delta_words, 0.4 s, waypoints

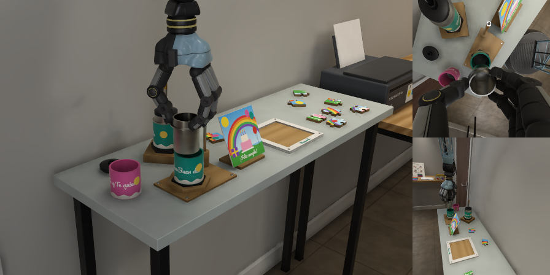R -38 366 963, 4 100 -1, 96 -4 -29, 53, tips 0 -36 176, 30 28 177, 0 40 178, -30 27 177. Camera 1398, 1 40 92, 100 -2 0

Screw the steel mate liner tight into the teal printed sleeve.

R right 3 down 10 away 25 tipaway 0 close 15t500511497i500496499m500488498r500496499
